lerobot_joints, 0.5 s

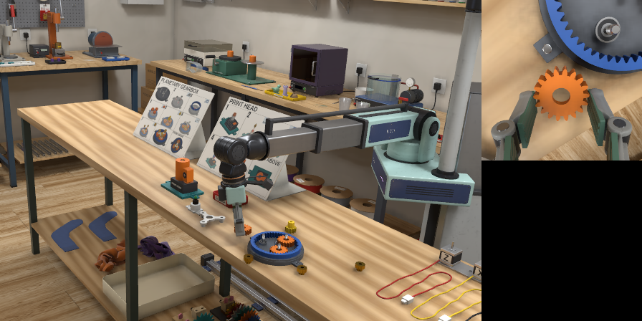R joints -43 91 176 174 5 -99 34, 607 548 46, -15 -3 -99, -17 99 0, 48. Torso joints 613. Base. Camera 503 1917 707, 8 -94 -32, -99 -10 5
{"j1.pos": -43.1, "j2.pos": 91.3, "j3.pos": 176.4, "j4.pos": 174.3, "j5.pos": 5.0, "j6.pos": -98.8, "j7.pos": 33.9, "grip.pos": 50, "t1.pos": 612.7, "forward.pos": 0.0, "left.pos": 0.0, "turn_left.pos": 0.0}

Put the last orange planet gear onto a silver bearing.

{"j1.pos": -47.9, "j2.pos": 93.4, "j3.pos": 171.7, "j4.pos": 169.7, "j5.pos": -3.4, "j6.pos": -101.5, "j7.pos": -23.2, "grip.pos": 40, "t1.pos": 612.7, "forward.pos": 0.0, "left.pos": 0.0, "turn_left.pos": 0.0}
